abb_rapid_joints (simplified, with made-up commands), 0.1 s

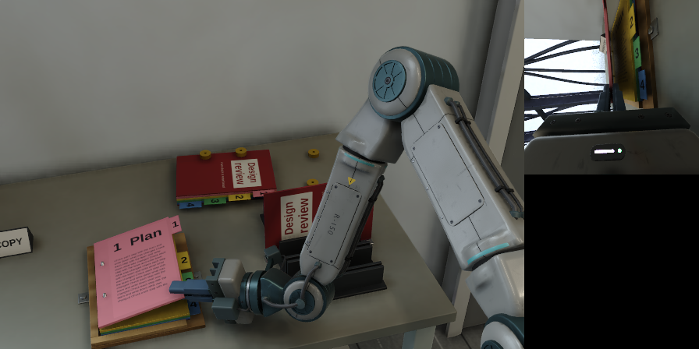R joints 73 62 31 129 144 65 -123, 532 -278 63, 96 -18 -20, -22 -7 -97, 4. Torso joints 469. Base. Camera 319 469 848, 7 -81 -59, -100 -7 -2
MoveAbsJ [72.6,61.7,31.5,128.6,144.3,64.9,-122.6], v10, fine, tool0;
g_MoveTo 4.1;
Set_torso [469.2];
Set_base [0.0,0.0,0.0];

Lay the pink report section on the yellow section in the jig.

MoveAbsJ [72.5,61.9,31.4,128.6,144.3,65.2,-122.8], v10, fine, tool0;
g_MoveTo 0.0;
